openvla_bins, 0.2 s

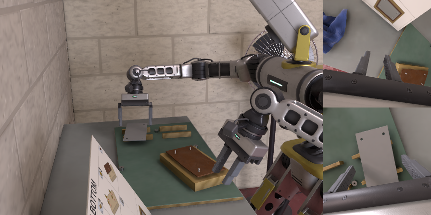R -107 64 1485, 2 99 -12, -100 2 0, 110. L 147 159 866, -41 84 35, -44 -52 73, 33. Base. Camera 585, -2 -95 -31

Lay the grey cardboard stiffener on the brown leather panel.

128 132 129 128 128 128 255 128 128 128 128 128 128 77 128 128 128
